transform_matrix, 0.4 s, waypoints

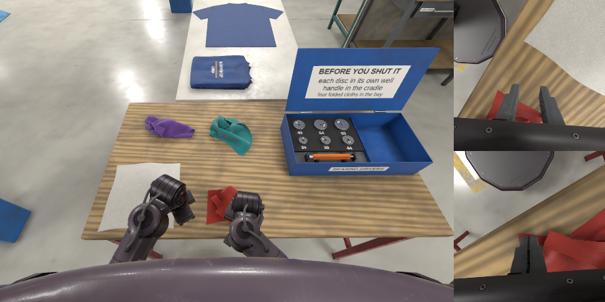R 309 -51 13, 0 0 -100, 43 90 0, 1. L 338 138 82, 11 0 -99, 86 51 9, 28. Base. Head 0 56. Camera 123 0 750, 56 0 -83, 0 -100 0
right matrix: -0.902 0.431 0.003 0.309 0.431 0.902 -0.001 -0.051 -0.003 0.000 -1.000 0.013; gripper: 0.001
left matrix: -0.505 0.856 0.108 0.338 0.861 0.508 0.004 0.138 -0.052 0.095 -0.994 0.082; gripper: 0.028
base: 0.000 0.000 0.000
head: -0.001 0.979

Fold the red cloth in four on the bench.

right matrix: -0.902 0.431 0.002 0.309 0.431 0.902 -0.001 -0.051 -0.002 0.000 -1.000 0.025; gripper: 0.005
left matrix: -0.505 0.856 0.108 0.339 0.861 0.508 0.004 0.138 -0.051 0.095 -0.994 0.082
